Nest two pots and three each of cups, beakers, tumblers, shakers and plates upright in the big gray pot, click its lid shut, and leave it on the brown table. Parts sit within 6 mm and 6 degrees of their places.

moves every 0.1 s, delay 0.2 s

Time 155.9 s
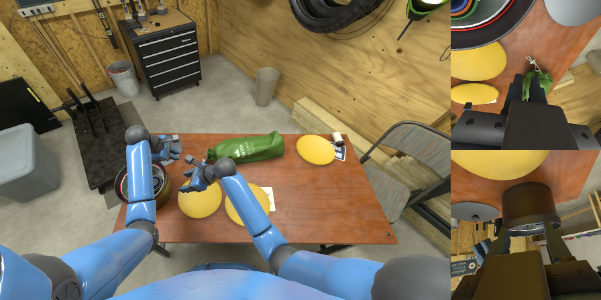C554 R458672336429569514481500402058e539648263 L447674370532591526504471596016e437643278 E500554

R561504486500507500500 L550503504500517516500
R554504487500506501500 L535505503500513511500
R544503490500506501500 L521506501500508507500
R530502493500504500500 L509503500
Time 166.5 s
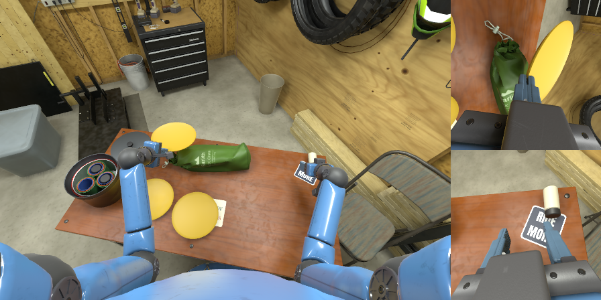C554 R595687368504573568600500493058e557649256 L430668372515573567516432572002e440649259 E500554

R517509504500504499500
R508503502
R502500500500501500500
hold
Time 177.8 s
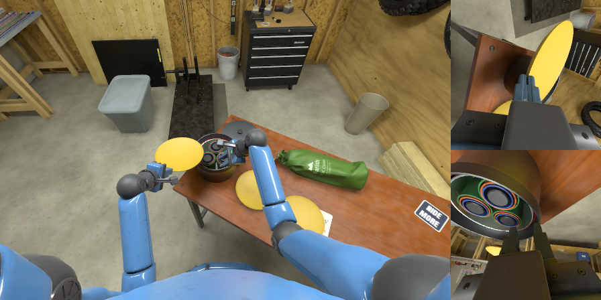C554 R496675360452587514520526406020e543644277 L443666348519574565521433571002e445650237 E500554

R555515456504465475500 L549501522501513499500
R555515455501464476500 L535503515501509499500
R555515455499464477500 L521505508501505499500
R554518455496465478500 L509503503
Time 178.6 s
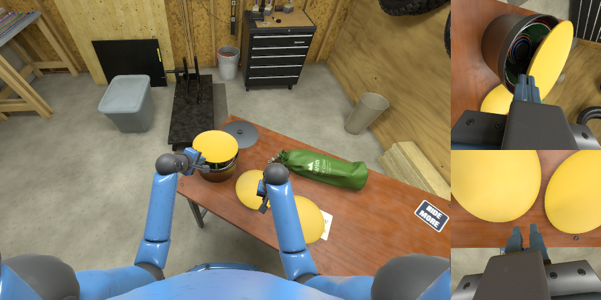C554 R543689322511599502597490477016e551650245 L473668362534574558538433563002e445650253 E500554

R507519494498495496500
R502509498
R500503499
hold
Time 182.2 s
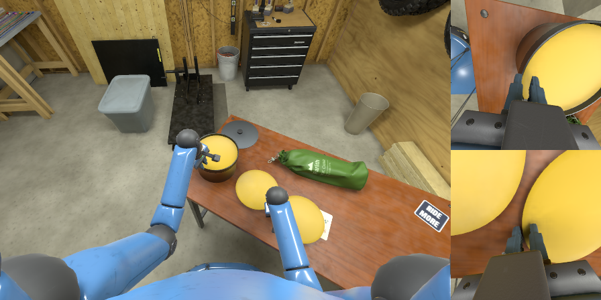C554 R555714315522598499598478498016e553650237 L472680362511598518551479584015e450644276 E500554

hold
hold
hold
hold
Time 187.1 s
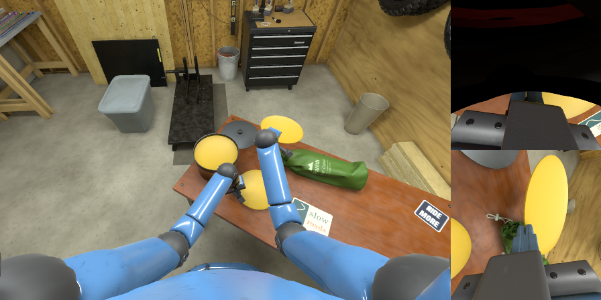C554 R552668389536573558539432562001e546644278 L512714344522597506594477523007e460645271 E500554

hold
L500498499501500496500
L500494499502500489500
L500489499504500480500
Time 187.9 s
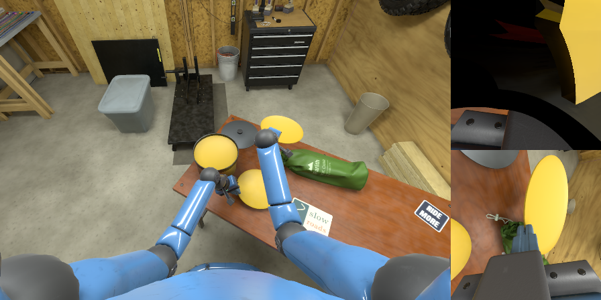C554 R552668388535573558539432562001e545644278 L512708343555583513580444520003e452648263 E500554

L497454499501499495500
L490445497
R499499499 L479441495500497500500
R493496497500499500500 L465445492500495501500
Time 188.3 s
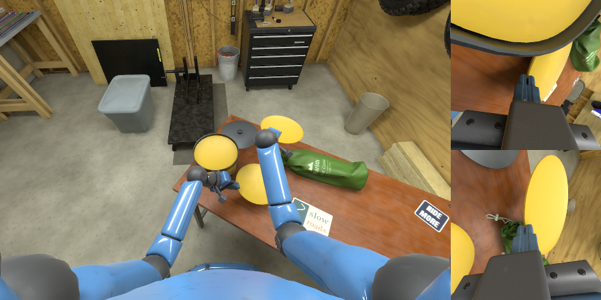C554 R552668388536573558539432562001e545644278 L510692343567572517570431518002e448649256 E500554

R485494493500497500500 L452456488499494501500
R471494487499493500500 L443470486499492500500
R458496481499490500500 L437482485499491501500
R448497477499488500500 L435491485500491501500
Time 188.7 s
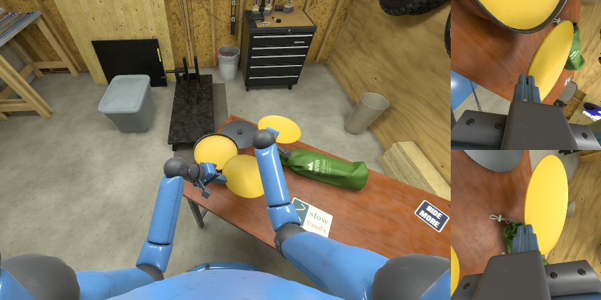C554 R547667386533574559537433564001e545644277 L493670339565573522569432524002e445650251 E500554

R442498474499487500500 L433497485500491501500
R439499474499486500500 L433499484499491501500
R439500474499486501500 L434499484499490501500
R438500474500486501500 L433500485500490500500
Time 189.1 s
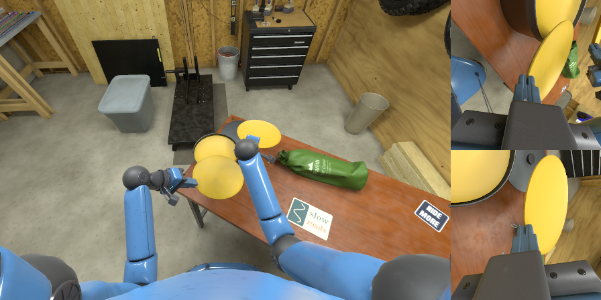C554 R524666376522575563524434571001e541646270 L464666332560574530566432533002e444650241 E500554

R439501474501486500500 L434501485500491500500
R445502476502487500500 L439502486500491500500
R453503479502489500500 L447502488500492500500
R467505485501492500500 L462504491500495500500
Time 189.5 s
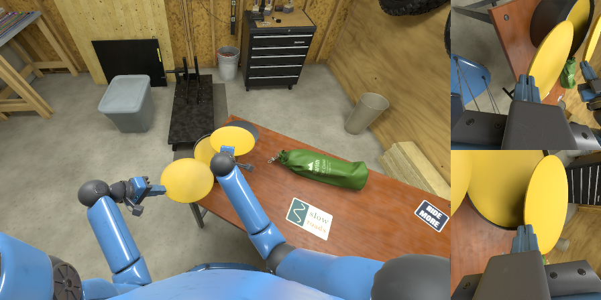C554 R495666363507574566507433574001e537647263 L433666324555573540559432543002e446650241 E500554

R481505492500495500500 L477505495500497500500
R492503497 L489503498
hold
R500499500501500501500 L500500500
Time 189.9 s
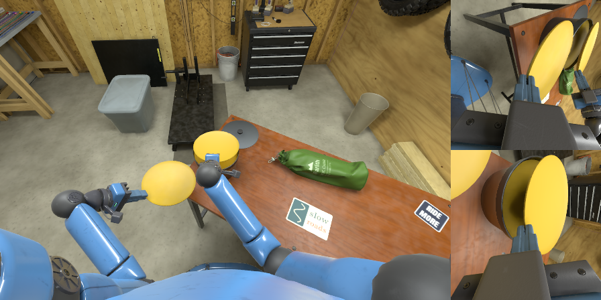C554 R485668358502574567501433574001e536647262 L422668321553573543557432546002e444651243 E500554

R500499500
hold
R500501500
R500506500
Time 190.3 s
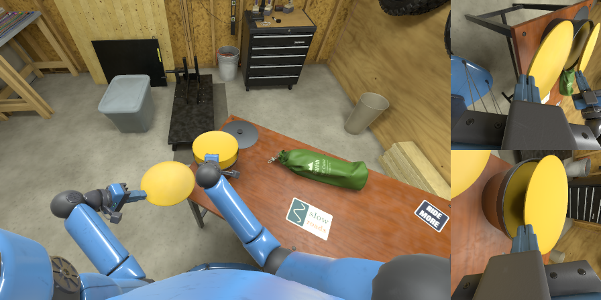C554 R485668358501574567501433574001e536647262 L421668321553573543557432546002e444650243 E500554

R501511501
R501514501
R501515501
R500512501499500500500
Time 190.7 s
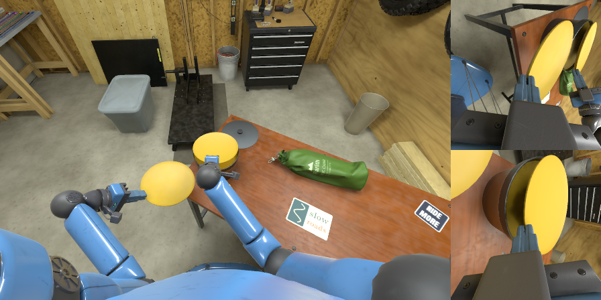C554 R485672359501574567501433574001e536647261 L421668321553573543557432546002e444650243 E500554

R500509500496500500500
R500506500491500500500
R500505499485500500500
R500505499479500501500
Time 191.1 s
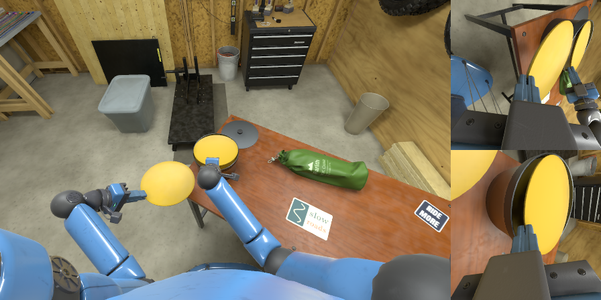C554 R485677359501578563501437578001e535647263 L421668321553573543557432546002e444650243 E500554

R500506498476501501500
R500506498477500500500
R500504499480500500500
R500502499485500501500
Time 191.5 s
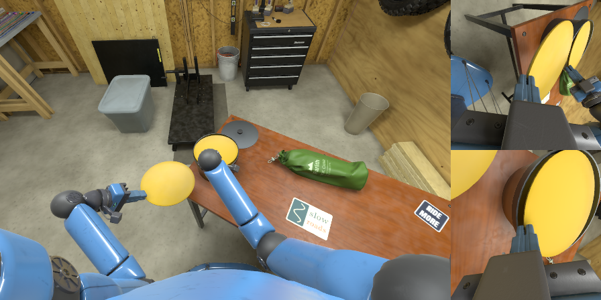C554 R485679359501592539502461592003e531644271 L421668321553573543557432546002e444650243 E500554

R501501498490500501511
hold
hold
hold
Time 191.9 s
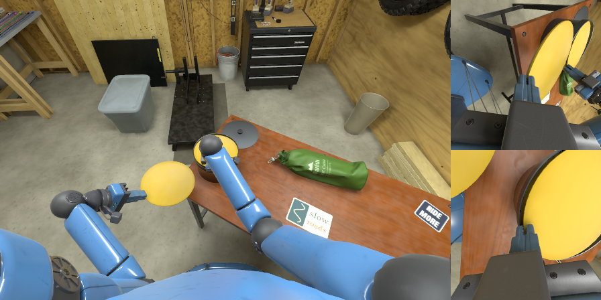C554 R485680358500598521502479598010e528640280 L421668321553573543557432546002e444650243 E500554

hold
hold
R500493500
R500487500 L501499501
R502482499 L504497505500501500500
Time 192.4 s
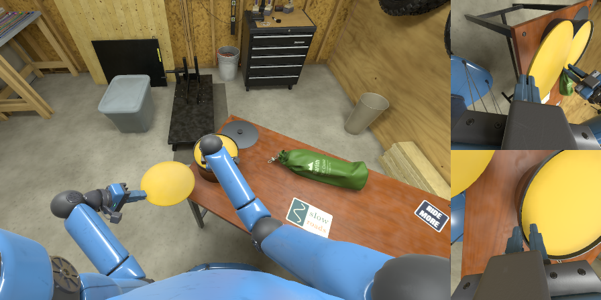C554 R485680358500598521502479598015e528639280 L421668321553573543557432546002e444650243 E500554

R506481497500501499537 L509495511500503500500
R518489491500503500500 L517494522500505500500
R530500485499505500500 L525495534500507501500
R537507482499506500500 L532496543500509501500
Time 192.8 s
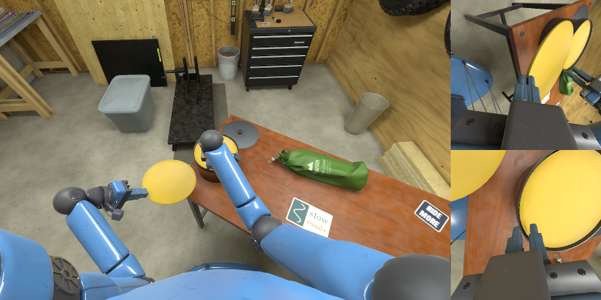C554 R486673358501598521502479598015e528639281 L423667324554574541558432545002e443650244 E500554

R537508482500506500500 L536497548500511500500
R528507486500504500500 L537498551501512500500
R516505492500503499500 L537499551501511500500
R507502497 L536500551501511499500
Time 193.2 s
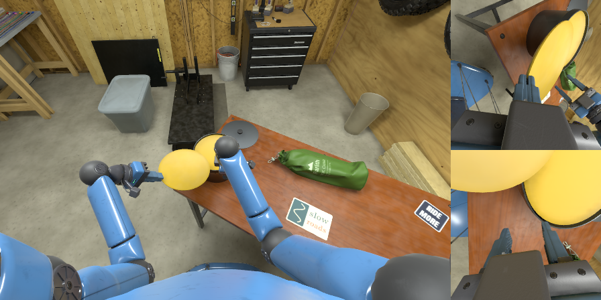C554 R501674350502598521510479597052e536644273 L436666342558575533565434537002e437649256 E500554

L536500551501511499500
L533500546501510499500
L528502538501508499500
R500500499 L520503527501506499500
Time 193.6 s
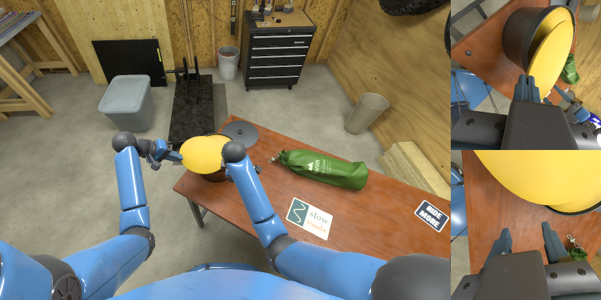C554 R505676348503598521513479597052e538646270 L454666367563574521571433524002e435642281 E500554

L511504516
L504502506501501500500
L501500501
hold
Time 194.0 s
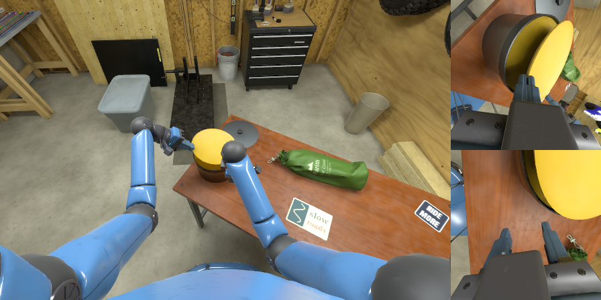C554 R505676348503598521513479597052e538646269 L461668377565574517572433518002e436638289 E500554

hold
L500506499499500499500
L500512499
L500514499
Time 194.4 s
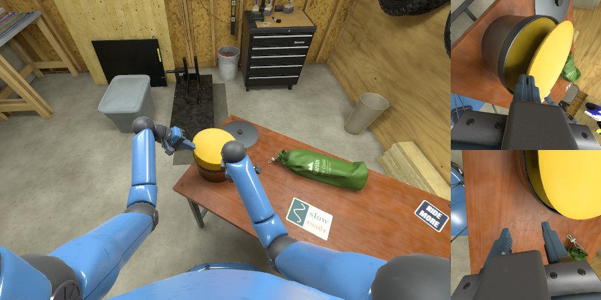C554 R505676348503598521513479597052e538646270 L462668377565574517572433517002e436637289 E500554

L501513499
L501511499500500501500
L501508500499500504500
L500506500498500510500
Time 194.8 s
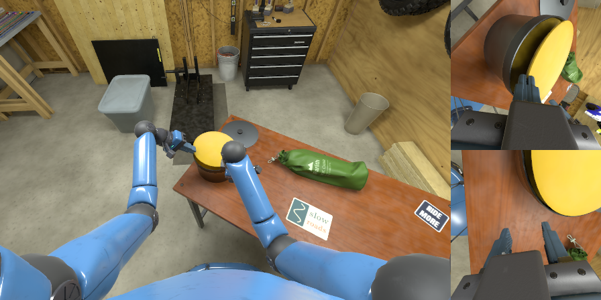C554 R505676348503598521513479597052e538646270 L462674377565574516572433518002e437638289 E500554

L499505500497500515500
L499506499495500520500
L498506499494500523500
L498506500494500522500
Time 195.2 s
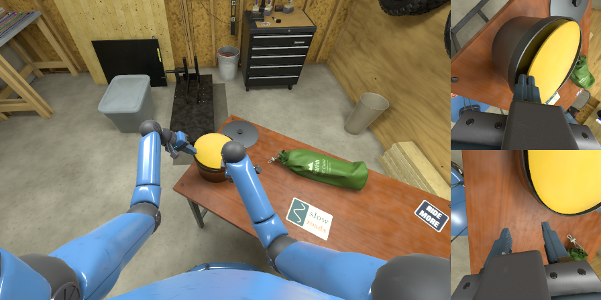C554 R505676348503598521513479597052e538646270 L462677377556582514580443520002e439637290 E500554

L499505500495500519500
L499503499497500513500
L499502499498500508511
L500501500499500505500
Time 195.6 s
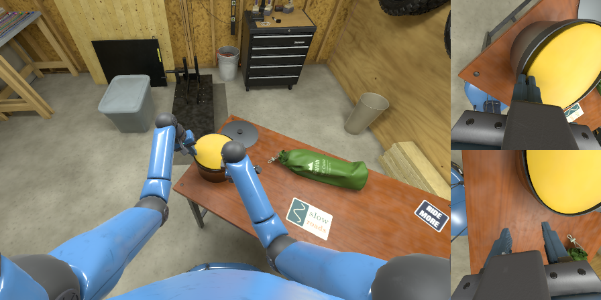C554 R505676348503598521513479597052e538646270 L461679377528596507593471523004e444635294 E500554

hold
hold
hold
hold
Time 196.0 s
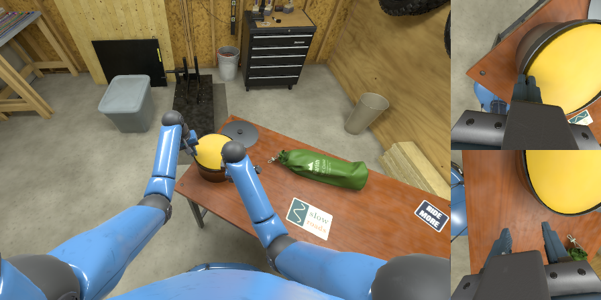C554 R505676348503598521513479597052e538646270 L461680377521598505595479524004e446634295 E500554

hold
hold
R507500502500503501500 L500494499
R515500504499506502500 L500488499
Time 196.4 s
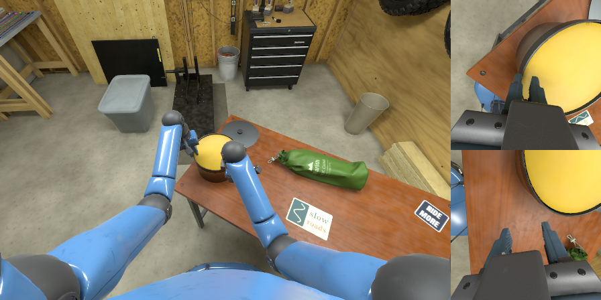C554 R505676348503598521513479597052e538646270 L461680377520598505595479524015e446634295 E500554

R527500508498512503500 L501482498500501500500
R540500513498518504500 L503480495
R551501517497523505500 L508488484500503500500
R558501519496527505500 L515498471500505500500
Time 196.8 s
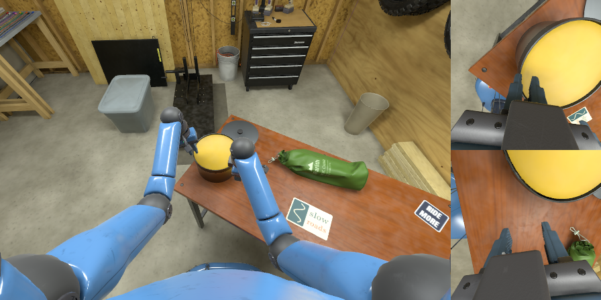C554 R514676351502598518527482595052e540646270 L461674376520598505595479523015e446634295 E500554

R561501519496528504500 L521504459500507500500
R562500519496528503500 L524507452499508500500
R561500520496528503500 L522509454499507500500
R561500520496528503500 L518508462500506500500
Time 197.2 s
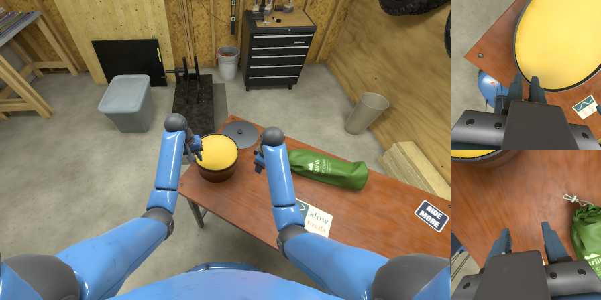C554 R540677360501599511563490577052e547644276 L468673362520598504597479515015e448639286 E500554

R561501520496528502500 L513506474500505499500
R560501520496528501500 L508504485499503499500
R553500518496525501500 L504502493
R545500515497521501500
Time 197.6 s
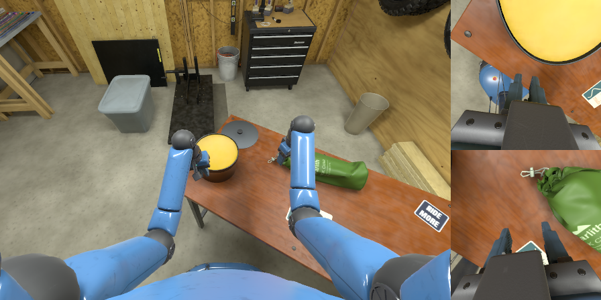C554 R566677369500600504590498544052e556639288 L476676348521598502597479507015e449645273 E500554

R531500510498515500500
R518499506499509499500
R508499503
hold
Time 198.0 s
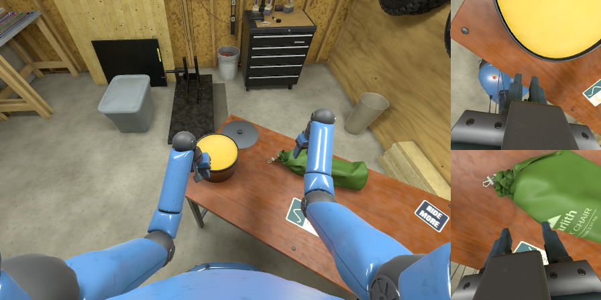C554 R584678374499600500599501517052e564632297 L476677346521598501597479507015e449646271 E500554

hold
hold
hold
B503500504
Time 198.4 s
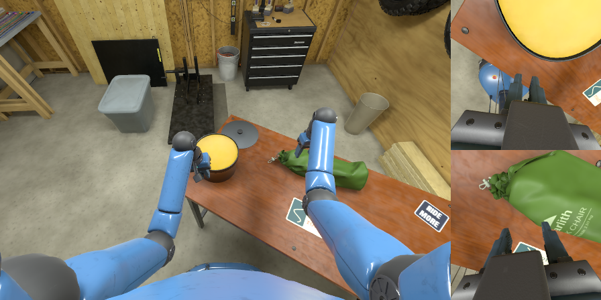C554 R585677375500600500599500515052e566631299 L476677347521598501597479507015e449646272 E500554

B508501510
B513501516
B518501521
B523501527
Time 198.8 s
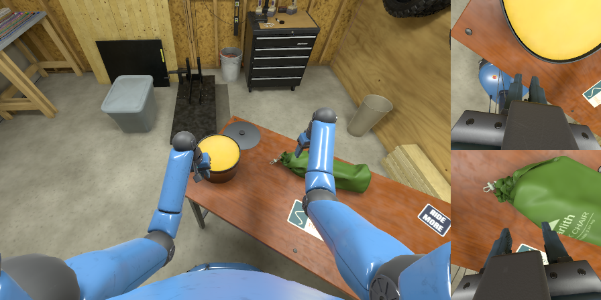C554 R585677375500600500599500515052e565631300 L476676347521598501597479507015e449646273 E500554

B526502532
B529503536
B531503538
B533502540
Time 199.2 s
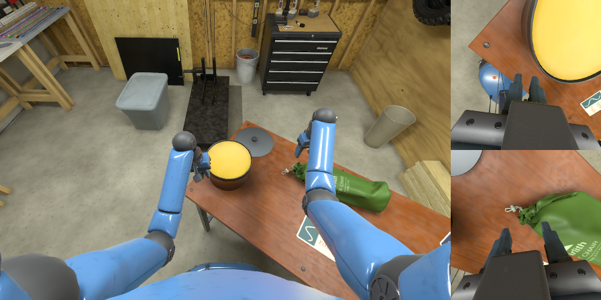C554 R585677375500600500599500516052e565631298 L476677347521598501598479507015e449646272 E500554

B532502540
B532503539
B531503538
B528502535
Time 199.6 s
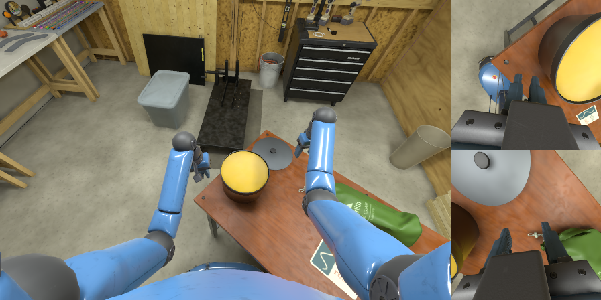C554 R585677375500600500599500516052e567631295 L476677346521598501597479507015e450646270 E500554

B524502530
B520502525
B516501520
B511500514
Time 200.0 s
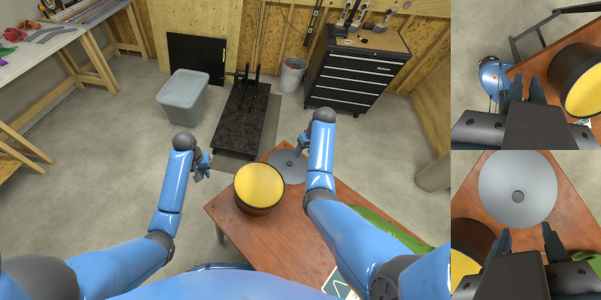C554 R585678375500600500599500516052e566631298 L476677346521598501597479507015e450646271 E500554

B506500507
hold
hold
hold
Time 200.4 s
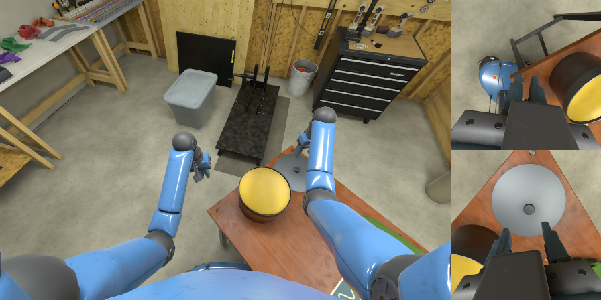C554 R585678375500600500599500516052e566631298 L476677346521598501597479507015e449646271 E500554

hold
hold
R500501501
R501507500
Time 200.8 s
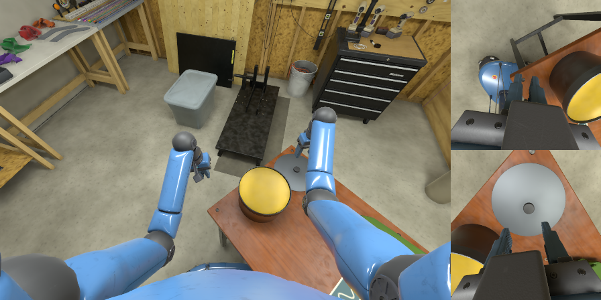C554 R585677375500600500599500515052e565631299 L476677347521598501597479507015e449646272 E500554

R502515499
R503529498500501500500
R504542498
R504548498
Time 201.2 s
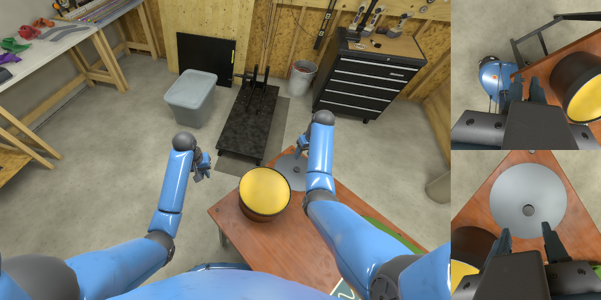C554 R586682375500600500599500515052e566631298 L476677347521598501597479507015e449646272 E500554

R504547499501501500500
R503540500
R501530500
R500521500
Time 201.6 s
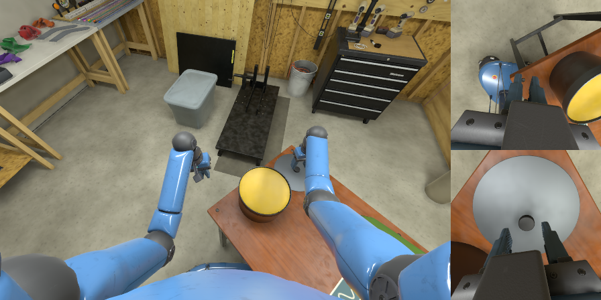C554 R587705374500600500599500514052e567631299 L476677346521598501597479507015e449646272 E500554

R500515500500500500460
R500509500500500500460
R500504500500500500460
R500502500
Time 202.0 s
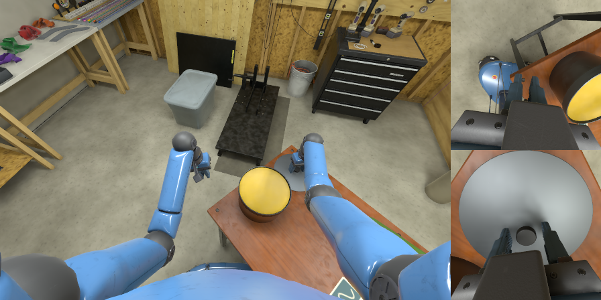C554 R587712374500600499599501514052e567629301 L476677347521598501597479507015e449646272 E500554

R500502499500500500460
hold
hold
hold
hold
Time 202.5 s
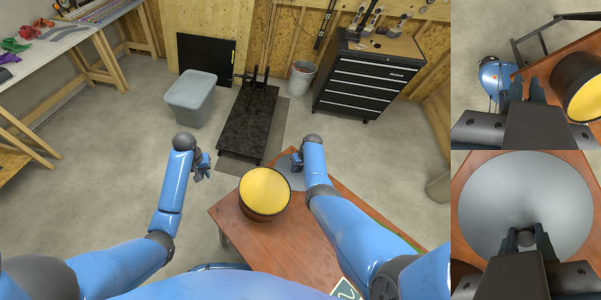C554 R587712375500600500599500514031e567629301 L476677347521598501597479507015e450646272 E500554

hold
R500500499 L500498500
R500494499e500493500 L500492500e500492500
R500485499e500483500 L500484500e500484500
R500476500e500479500 L500478500e500479501
R500471499e499482497 L500474499e500479502
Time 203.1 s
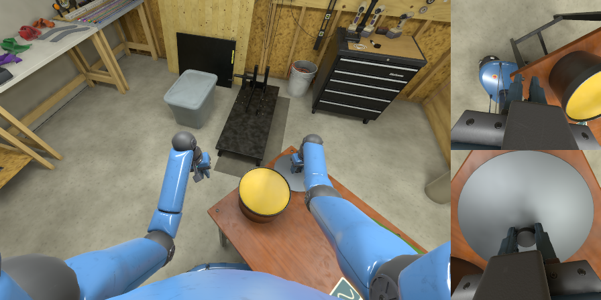C554 R587713374500600500599500514031e567630300 L476676346521598501597479507015e449647271 E500554

R500474500e499482498 L500475499e500480501
R500479500e500481500 L500480500e500480500
R500480500e500480500 L500481500e500480500
R500480500e500480500 L500480500e500480500
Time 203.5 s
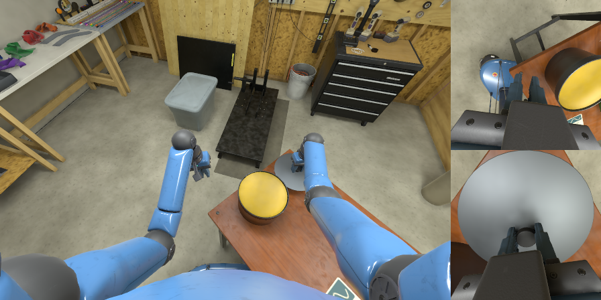C554 R587711374500600500599500514031e567629301 L476675347521598501597479507015e450645273 E500554

R500481500e500480500 L500481500e500480499
R500480499e500480500 L500481499e500480499
R500482499e500479501 L500484499e500480498
R500489500e500482502 L500490499e499485498
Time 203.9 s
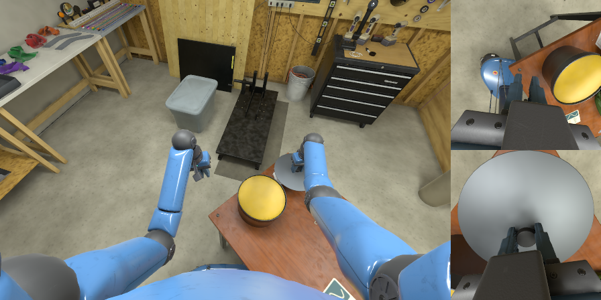C554 R587711374500600500599500514031e567629300 L476675346521598501597479507015e449645272 E500554

hold
L499500500
hold
L500499500
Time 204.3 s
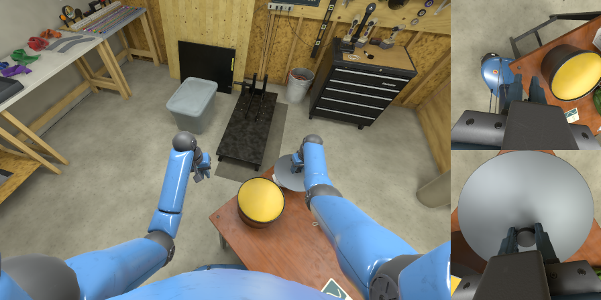C554 R587713374500600500599500514031e567628301 L476677347521598501597479507015e449646272 E500554

hold
R499495499
R499488499
R494479495
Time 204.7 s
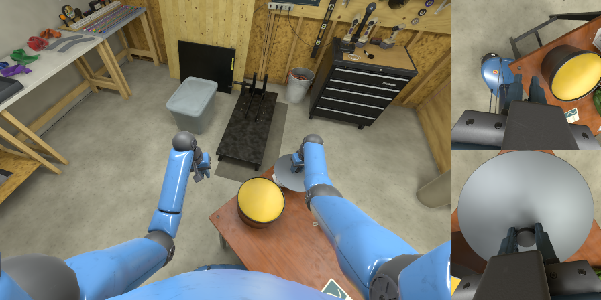C554 R587713374500600500599500514031e567629301 L476677346521598501597479507015e449646272 E500554

R486469488
R474468479
R460473469
R451482461
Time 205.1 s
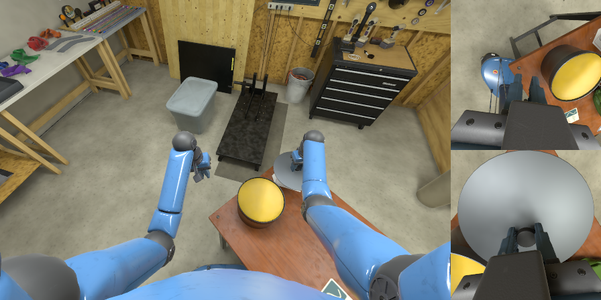C554 R583702371500600500599500514031e565634295 L476677346521598501597479507015e449646271 E500554

R448491458
R448498459
R447502459
R450504461500500500500
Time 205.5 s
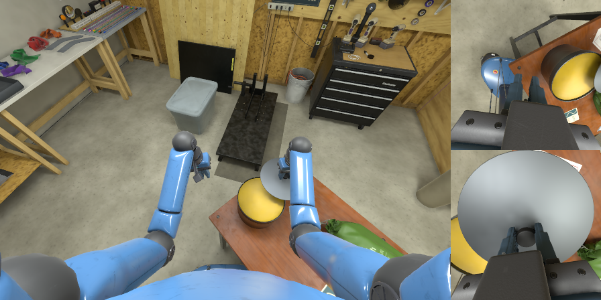C554 R560696352500600500599500514031e554646273 L476677347521598501597479507015e450646272 E500554

R456505465
R466505472
R477506482
R488505491
